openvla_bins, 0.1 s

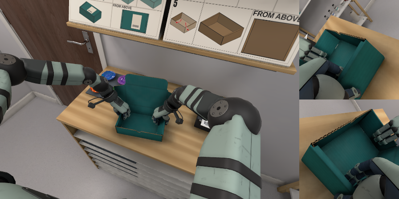R 61 115 720, 20 68 70, -96 -1 28, 23, tips 13 22 104, 18 57 105, 3 59 104, -10 57 102. L -138 88 737, -6 65 76, -92 -33 21, 3, tips 12 -32 104, 17 -49 105, 3 -47 104, -11 -44 102. Base. Camera 645, 2 -66 -75

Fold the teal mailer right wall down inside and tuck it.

129 128 128 128 122 133 0 128 131 126 128 126 127 128 127 127 128 127 128 128 128 128 128 128 128 0 128 128 128 128 128 128 128 128 128 128 128 128 128 128 128
